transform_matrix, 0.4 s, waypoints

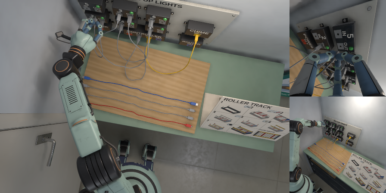R 672 276 1184, 92 -11 -39, 22 -67 71, 4, tips 0 -14 146, 2 1 140, -12 7 146. Base. Camera 347 27 2015, 8 -1 -100, 17 -98 2
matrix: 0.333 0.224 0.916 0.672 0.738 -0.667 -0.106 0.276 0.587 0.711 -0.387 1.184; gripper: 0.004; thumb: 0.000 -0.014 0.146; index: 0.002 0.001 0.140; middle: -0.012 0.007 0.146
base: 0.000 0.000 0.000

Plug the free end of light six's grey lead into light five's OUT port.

matrix: 0.403 0.188 0.895 0.692 0.718 -0.672 -0.182 0.275 0.567 0.716 -0.406 1.180; gripper: 0.000; thumb: -0.001 -0.002 0.140; index: 0.005 0.003 0.143; middle: -0.001 -0.009 0.136
